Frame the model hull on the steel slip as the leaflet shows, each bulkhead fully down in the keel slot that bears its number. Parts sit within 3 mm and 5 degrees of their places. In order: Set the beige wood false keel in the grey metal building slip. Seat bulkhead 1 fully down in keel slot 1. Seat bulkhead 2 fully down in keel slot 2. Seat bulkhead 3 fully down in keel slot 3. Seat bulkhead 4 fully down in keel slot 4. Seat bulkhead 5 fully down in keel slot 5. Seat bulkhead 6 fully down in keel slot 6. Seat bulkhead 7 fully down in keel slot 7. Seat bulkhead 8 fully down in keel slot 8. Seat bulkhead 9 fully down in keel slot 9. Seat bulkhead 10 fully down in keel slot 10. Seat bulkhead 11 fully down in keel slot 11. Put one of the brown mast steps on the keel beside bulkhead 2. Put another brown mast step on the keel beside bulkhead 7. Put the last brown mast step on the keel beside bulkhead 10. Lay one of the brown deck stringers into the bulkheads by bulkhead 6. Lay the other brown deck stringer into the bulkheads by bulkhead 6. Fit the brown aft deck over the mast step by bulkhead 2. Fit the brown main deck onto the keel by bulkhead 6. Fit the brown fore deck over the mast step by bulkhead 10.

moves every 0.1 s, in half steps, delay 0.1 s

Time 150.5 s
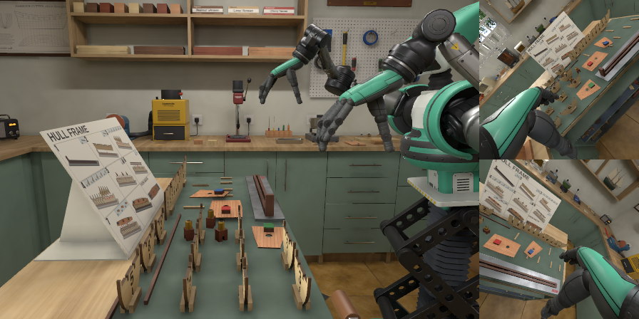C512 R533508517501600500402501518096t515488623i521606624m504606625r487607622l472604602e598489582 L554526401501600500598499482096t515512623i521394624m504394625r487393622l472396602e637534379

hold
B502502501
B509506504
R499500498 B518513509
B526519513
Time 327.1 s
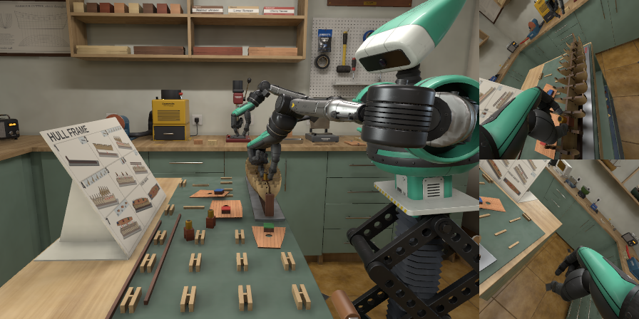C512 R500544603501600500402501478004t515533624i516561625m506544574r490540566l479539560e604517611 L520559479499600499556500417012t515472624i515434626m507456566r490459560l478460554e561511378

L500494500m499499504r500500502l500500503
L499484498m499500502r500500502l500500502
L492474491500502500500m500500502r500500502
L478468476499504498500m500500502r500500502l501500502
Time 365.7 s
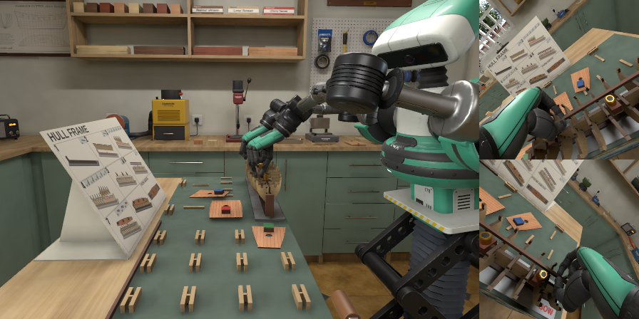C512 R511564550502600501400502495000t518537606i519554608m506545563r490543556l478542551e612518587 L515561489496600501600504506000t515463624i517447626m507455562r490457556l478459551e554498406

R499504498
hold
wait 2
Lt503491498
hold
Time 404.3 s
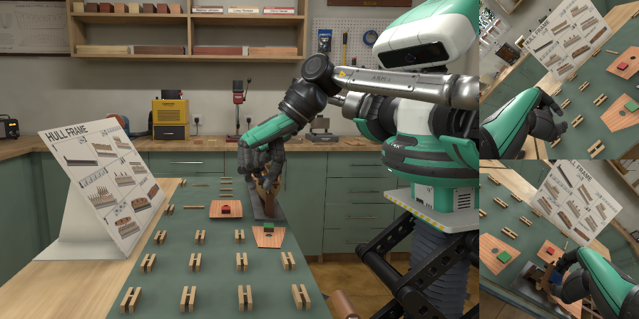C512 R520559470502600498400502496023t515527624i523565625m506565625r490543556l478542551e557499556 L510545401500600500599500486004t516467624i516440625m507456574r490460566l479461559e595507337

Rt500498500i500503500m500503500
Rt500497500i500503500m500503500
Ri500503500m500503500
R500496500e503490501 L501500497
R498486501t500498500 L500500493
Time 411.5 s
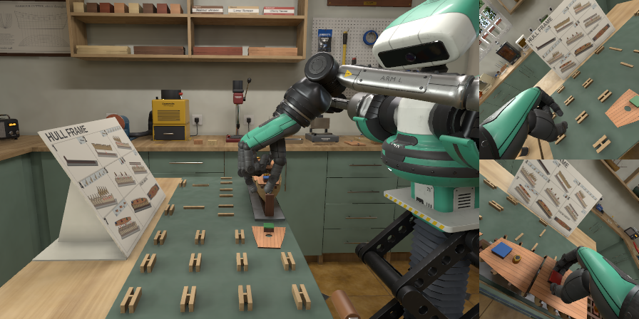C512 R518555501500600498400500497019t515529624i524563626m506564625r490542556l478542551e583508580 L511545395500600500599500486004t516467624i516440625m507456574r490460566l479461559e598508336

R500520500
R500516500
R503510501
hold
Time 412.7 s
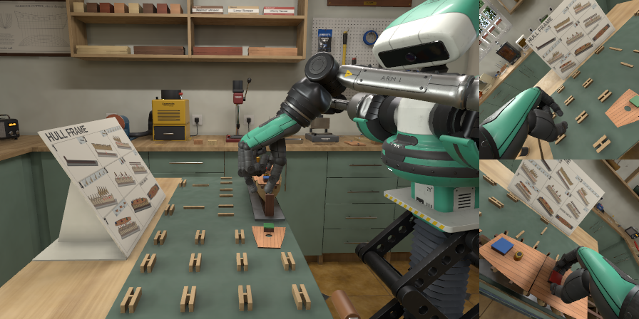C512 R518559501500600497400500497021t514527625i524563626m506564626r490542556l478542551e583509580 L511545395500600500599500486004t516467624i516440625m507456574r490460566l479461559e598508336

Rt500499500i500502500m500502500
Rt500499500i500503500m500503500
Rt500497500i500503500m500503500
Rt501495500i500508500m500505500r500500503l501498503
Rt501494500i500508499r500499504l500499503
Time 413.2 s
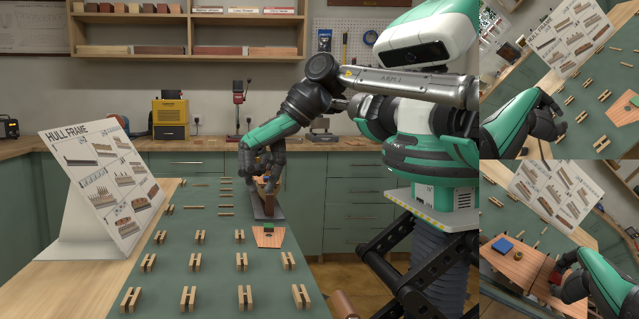C512 R518559501500600497400500497027t515525624i524567626m506568625r490542557l478541551e583509580 L511545395500600500599500486004t516467624i516440625m507456574r490460566l479461559e598508336

Rm500504500r501497504l501498506
Rt500496500i500502499r500499505l500499503
R500496500i500498500r500500504 L500500493
R501486497t500501500i500500501r500500505l501499504e499488498 L501500480e503500498
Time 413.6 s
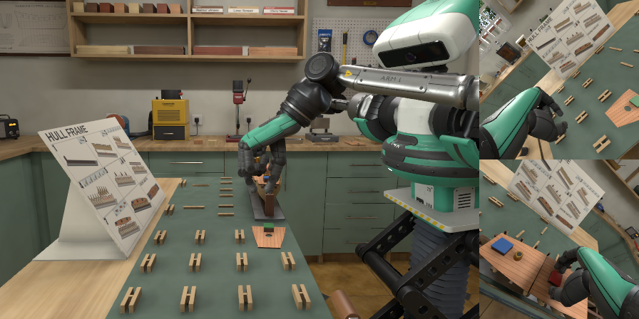C512 R518559501500600497400500497035t515521624i524573625m506570625r490540562l478540556e583509580 L511545395500600500599500486004t516467624i516440625m507456574r490460566l479461559e598508336

R500476486t500508499i500499500m500497499r500500502l501500503 L501500456
R500468466500502500500t501514497i499496499m500494498r500501498l501500500 L503498427
R500470437t500501500i500498500m500499500r500500501l500500501 L505498406
R501478410503504501500t500500501i500498500m500500501r500500501l500500501 L506500396
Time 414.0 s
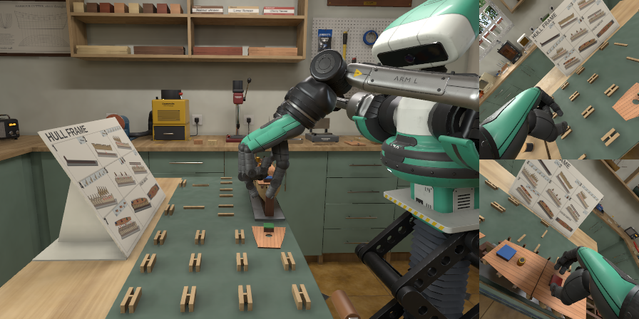C512 R518554497501600497400500498023t516530623i523570625m506567624r490541564l479539558e581506578 L511544385500600500599500486004t516467624i516440625m507456574r490460566l479461559e603509334

R500488391503506501500t499494502i500500501m500502502r500500502 L504500412
R499496384500506500500e407456404 L502500436
R499502384500506500500t500497500m500501500e414464394 L500500466
R501508385500506500500e424470387
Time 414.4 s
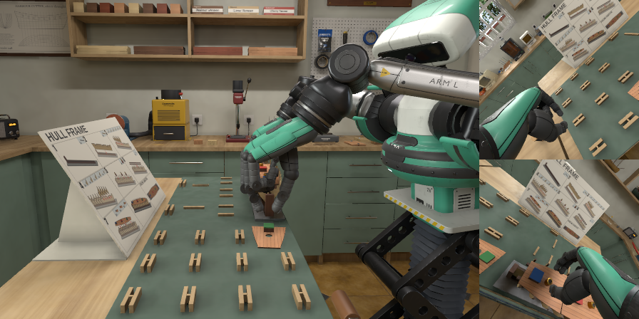C512 R518552476501600499400501501029t515525625i523569626m506570626r490540566l479539560e563498563 L511544369500600500599500486004t515467624i516440625m507456574r490460566l479461559e611512332

R501524390500506500500e434484387
R500536395501504502500
R500556402501504502500
R499568408501504502500
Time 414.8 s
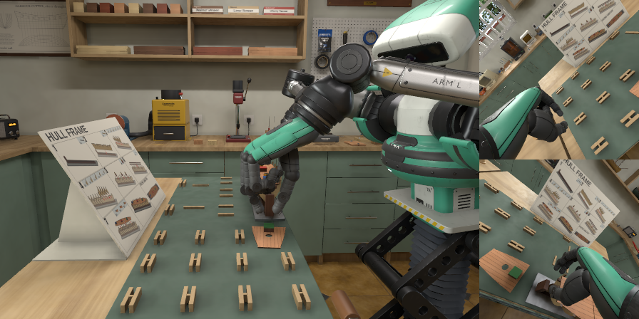C512 R518559452500600500400500506031t515524624i523569626m506570625r490541566l479539560e547495535 L512544369501600500599499486004t516467624i516440625m507456574r490460566l479461559e612512331

R500572420500504500500 L500500500
R502568436
R499552457498502501500e489524452
R500536478e495512472
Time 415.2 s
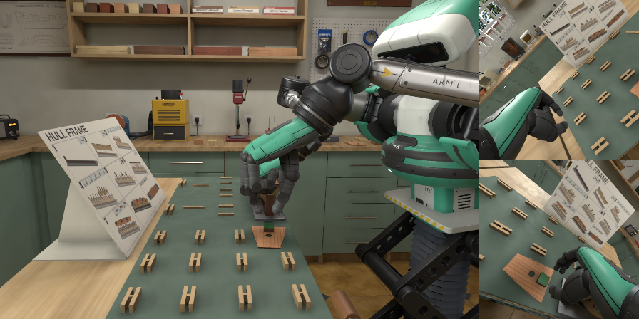C512 R519571439501600501400501507031t515524624i523569626m506570625r490541566l479539560e543501522 L511545369501600500599499486004t516467624i516440625m507456574r490460566l479461559e612512331

R500518493
hold
R500500500
hold
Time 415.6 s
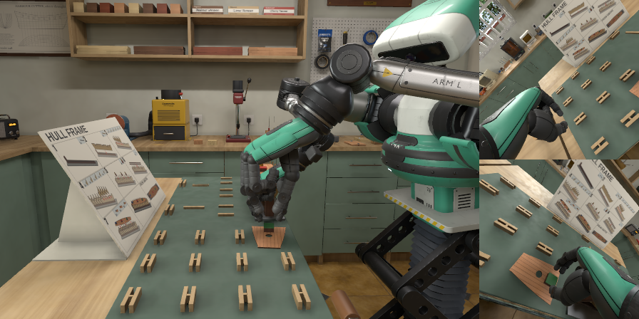C512 R519575437500600500400500508031t515524624i523569626m506570625r490541566l479539560e542503518 L511545369501600500599499486004t516467624i516440625m507456574r490460566l479461559e612512331

hold
hold
Rt500498500i500502500m500502500
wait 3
R500502500
R500506500
R500514500
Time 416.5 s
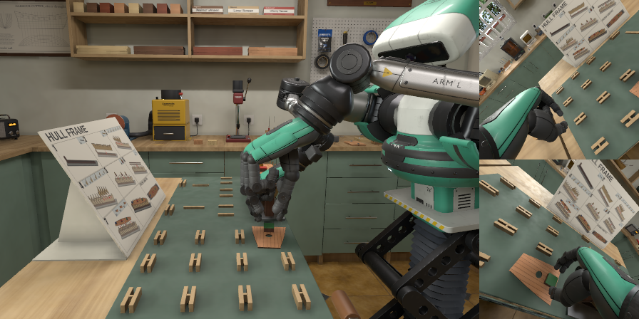C512 R518575437500600500400500508034t515522624i523571626m506572625r490541566l479539560e542503518 L511544369501600500599499486004t516467624i516440625m507456574r490460566l479461559e612512331

R500522500
R500524500
R500520500
R500512500
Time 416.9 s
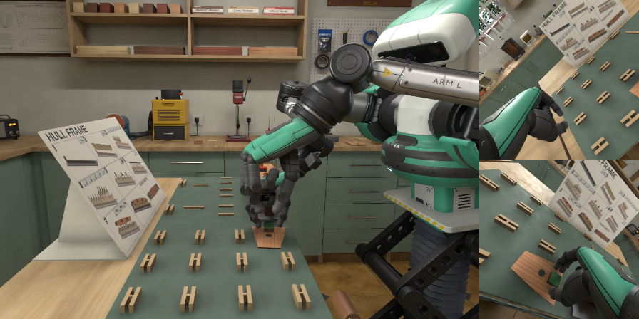C512 R518579437500600500400500508034t515522624i523571626m506572625r490541566l479539560e542505517 L511545369501600500599499486004t516467624i516440625m507456574r490460566l479461559e612512331

hold
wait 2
Rt500505500i500493499m500495500
hold
Rt500505500i500494500m500495500
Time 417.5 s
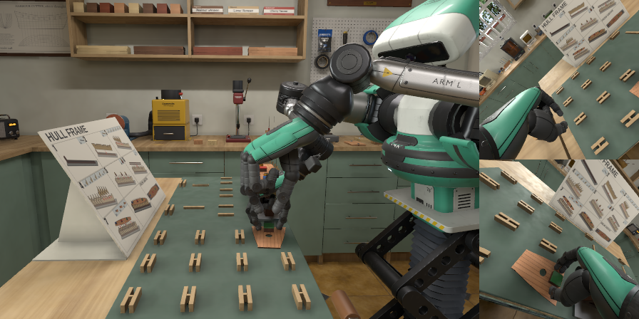C512 R518580437500600500400500508032t515523624i523570626m506571625r490541566l479539560e542506517 L511544369501600500599499486004t516467624i516440625m507456574r490460566l479461559e612512331

Rt500504500i500496500m500495500
Rt500499500i500501500m500495500
Ri500501500m500495500
Rt501505499i500497499m500499499
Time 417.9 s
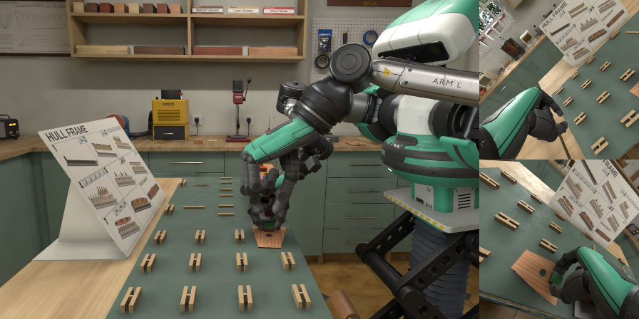C512 R518580437500600500400500508023t515526625i524565626m506564626r490541566l479539560e542506517 L511544369501600500599499486004t516467624i516440625m507456574r490460566l479461559e612512331

Rt501514497i499493499m500497498r500500498l500500498
Rt502520495i499491498m499494497r500500497l501500497
Rr500500497
R500496500t501517495i499490497m500492497r500500497l501501497
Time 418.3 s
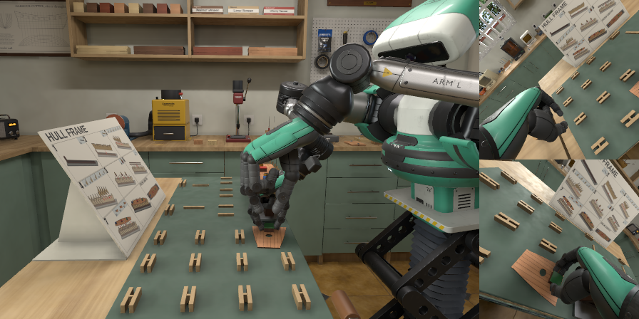C512 R518580437500600500400500508020t515529624i524564626m506564625r490540564l479539557e542506517 L511544369501600500599499486004t516467624i516440625m507456574r490460566l479461559e612512331

R500490500r500500497
R501476504500496500500r500500497l500500498
R501458512500490500500r500500497l500500498
R501442519500482500500
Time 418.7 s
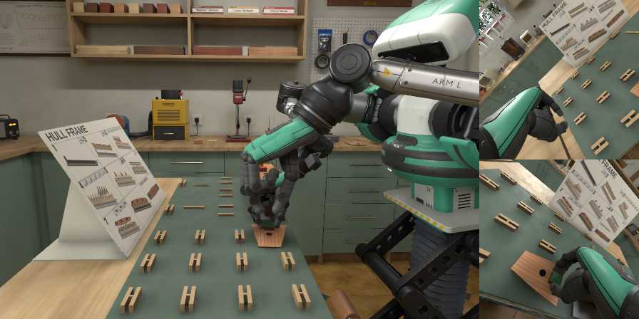C512 R518578437500600500400500507020t515529624i524563626m507564625r490540560l479540555e542505518 L511545369501600500599499486004t516467624i516440625m507456574r490460566l479461559e612512331

R501434529500472500500t502517495r500501497l500501498e517460559
R502432538500464500500
R501432540500460500500
R501438543500460500500r499501499l500501499
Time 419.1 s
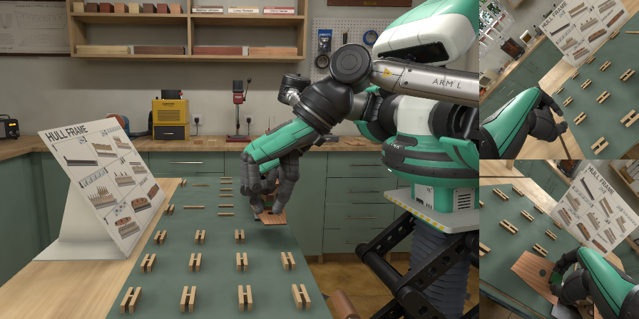C512 R518566442500600500401500490020t515529624i524563626m507564625r490541557l479541552e545498529 L511545369501600500599499486004t515467624i516440625m507456574r490460566l479461559e612512331

R501446543502460499500
R501456543501458497500
R500466542499458498500r500501499
R501476543500458500500
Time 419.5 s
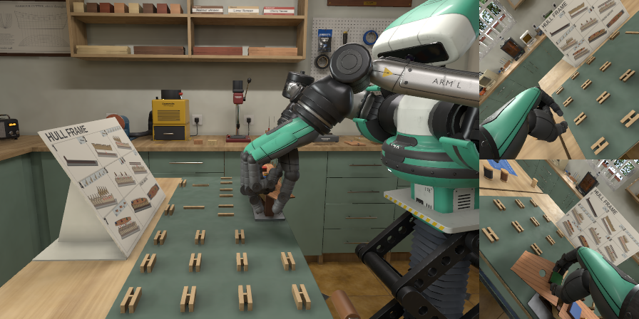C512 R519554452500600500409501459020t515529624i524563626m507564625r490542556l478542551e553497549 L511544369500600500599500486004t516467624i516440625m507456574r490460566l479461559e612512331

R501484543500460500500e537512560
R501490543500458500500e538512554
R500494542500458500500
R501498543502458499500
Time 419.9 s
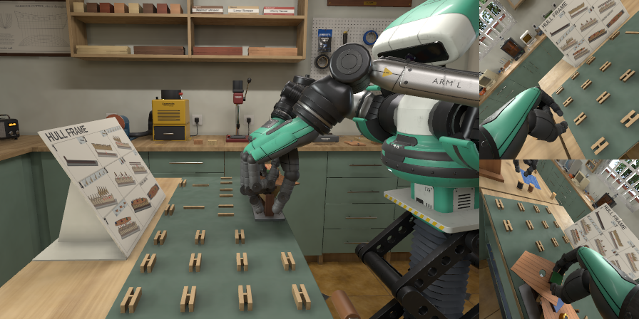C512 R518551459500600500422500438020t515529624i524563626m507564625r490543556l478542551e559498558 L511544369500600500599500486004t516467624i516440625m507456574r490460566l479461559e612512331

R499498544502460499500
R499498544499460498500
R501498543499458498500
R501498543500458500500
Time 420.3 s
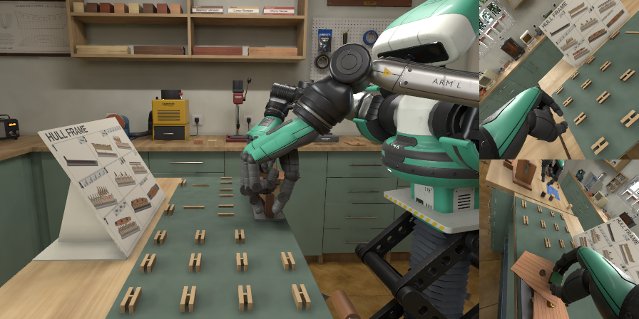C512 R518551468500600500442500418020t515529624i524563626m507564625r490543556l478542551e565503566 L511544369501600500599499486004t516467624i516440625m507456574r490460566l479461559e612512331

R500498542502458499500
R500500542502458499500
R500498542502458499500
R501500543500458500500e512506511
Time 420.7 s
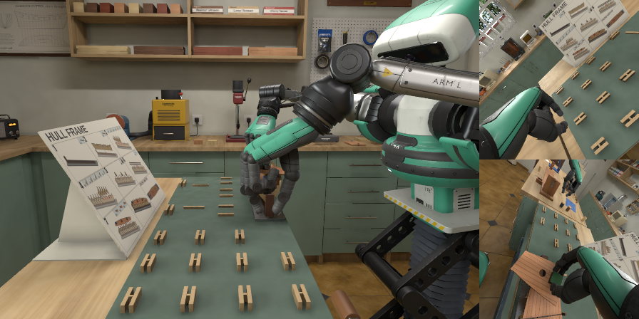C512 R518551477501600500472501404020t515529624i524563626m507564625r490543556l478542551e569508571 L511544369500600500599500486004t516467624i516440625m507456574r490460566l479461559e612512331

R501498543500458500500
R501498543500458500500t503517495m499492497
R501500543502458499500
R499498544502458499500
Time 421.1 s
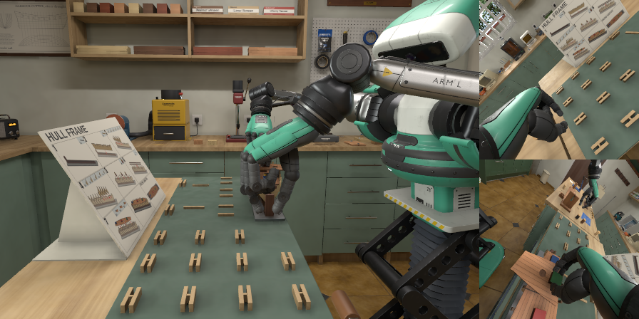C512 R519551485500600500496500400020t515529624i524563626m507564625r490543556l478542551e571509572 L512544369500600500599500486004t516467624i516440625m507456574r490460566l479461559e612511331

R500498542502458499500
R501498543502458499500
R501500543502458499500
R501498543502460499500
